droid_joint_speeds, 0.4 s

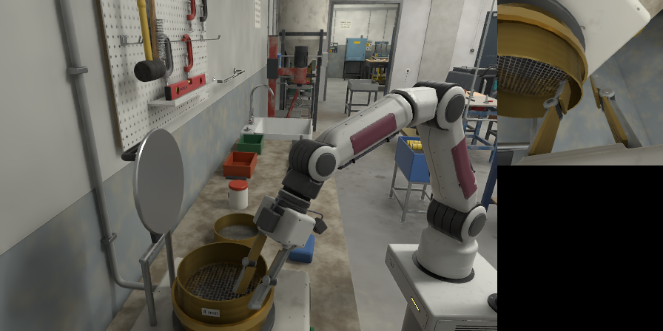R joints -29 26 83 6 40 -12, 605 349 1085, 42 32 -85, -60 80 0, 36. Camera 594 842 1540, 2 -93 -37, -100 -2 0

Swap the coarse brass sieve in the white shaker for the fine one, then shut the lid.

[0.00, 0.01, 0.05, 0.01, -0.06, -0.01, 0.75]
